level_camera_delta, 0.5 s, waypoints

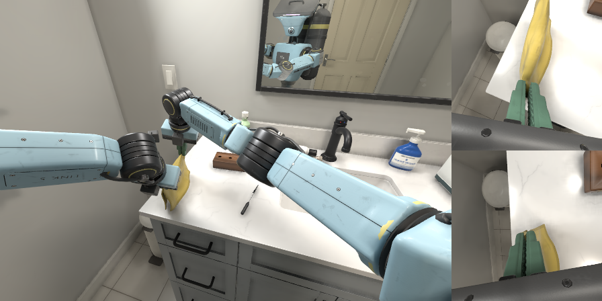R -157 367 577, -13 95 27, 98 15 -9, 2. L -175 365 401, -9 82 56, 98 16 -8, 6. Camera 470, 0 53 85, 100 0 0

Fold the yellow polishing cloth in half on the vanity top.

R498499500500500500501 L498499500500500501498
